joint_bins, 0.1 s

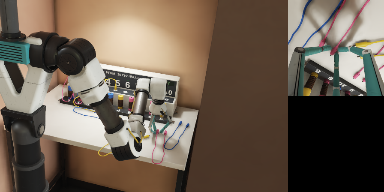R joints 2 28 4 111 28 -98 -91, 488 -428 14, 26 0 -97, -12 99 -3, 19, tips 0 -22 198, 10 8 197, -10 8 197. Torso joints 494. Base. Camera -886 -646 864, 88 19 -43, 25 -97 8

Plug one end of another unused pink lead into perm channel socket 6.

128 128 128 128 128 128 128 64 128 128 128 129 128 128 127 128 128 128 128 128 128
